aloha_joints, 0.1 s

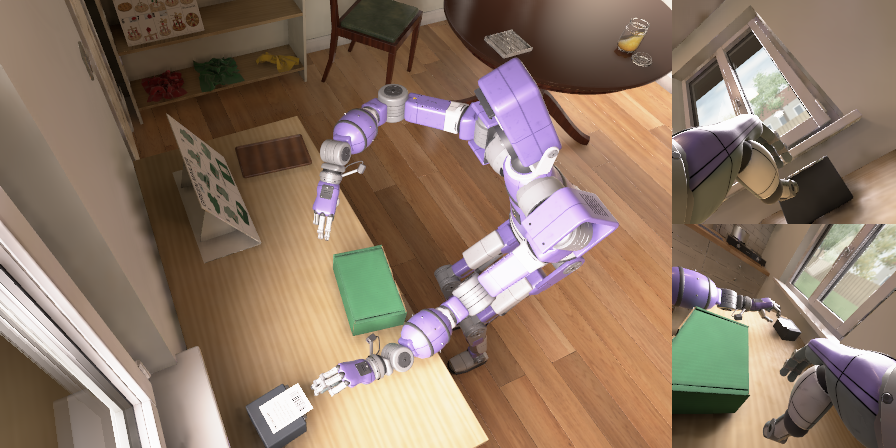R joints 109 51 -79 91 101 -48 -25, 590 -133 168, 9 15 -99, 53 83 17, 65, tips 15 7 125, 23 87 126, 7 86 126, -10 40 66. L joints 59 -5 27 64 -66 15 53, 742 294 83, 88 12 -47, -45 -12 -88, 25, tips 15 -27 125, 23 -67 126, 6 -67 125, -10 -40 66. Torso joints 389. Base. Camera 876 712 1377, -21 -56 -80, -95 31 3
[1.032, -0.090, 0.465, 1.117, -1.156, 0.268, 0.924, 0.26, 0.015, -0.027, 0.125, 0.023, -0.067, 0.126, 0.006, -0.067, 0.125, -0.010, -0.040, 0.066, 1.895, 0.888, -1.385, 1.590, 1.764, -0.844, -0.430, 0.67, 0.015, 0.007, 0.125, 0.023, 0.087, 0.126, 0.007, 0.086, 0.126, -0.010, 0.040, 0.066, 0.389, 0.000, 0.000, 0.000]

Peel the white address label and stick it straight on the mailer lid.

[1.102, -0.080, 0.498, 1.004, -1.065, 0.299, 0.794, 0.26, 0.015, -0.027, 0.125, 0.023, -0.067, 0.126, 0.006, -0.067, 0.126, -0.010, -0.040, 0.066, 1.895, 0.887, -1.385, 1.589, 1.765, -0.845, -0.431, 0.67, 0.015, 0.007, 0.125, 0.023, 0.087, 0.126, 0.007, 0.086, 0.126, -0.010, 0.040, 0.066, 0.389, 0.000, 0.000, 0.000]
